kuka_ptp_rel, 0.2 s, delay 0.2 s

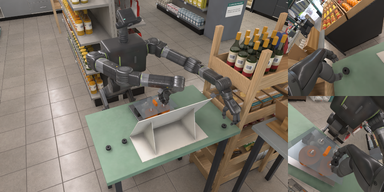R joints 100 -11 -97 41 130 -111 -123, 447 73 113, 0 0 -100, -100 -1 0, 22, tips 15 29 124, 24 65 125, 6 66 125, -10 43 56, -22 42 51. L joints 81 29 -56 42 52 -63 16, 728 351 68, 0 0 -100, -99 -13 0, 45, tips 15 -17 124, 23 -76 126, 6 -77 126, -10 -40 66, -22 -39 60. Torso joints 259. Base. Camera 1319 -508 992, -70 35 -63, 46 89 -1

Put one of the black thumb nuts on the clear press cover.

R: PTP_REL {A1 -0.60, A2 5.12, A3 1.93, A4 6.35, A5 1.78, A6 7.21, A7 12.99}
R: GRIP(6.0)
R: SET_thumb({thumb_x 1.7, thumb_y 10.0, thumb_z -4.8})
R: SET_index({index_x 0.0, index_y -3.9, index_z -2.0})
R: SET_middle({middle_x 0.0, middle_y -3.9, middle_z -2.0})
L: PTP_REL {A1 -0.08, A2 0.21, A3 -0.02, A4 0.53, A5 -0.07, A6 -0.16, A7 0.28}
L: GRIP(44.5)
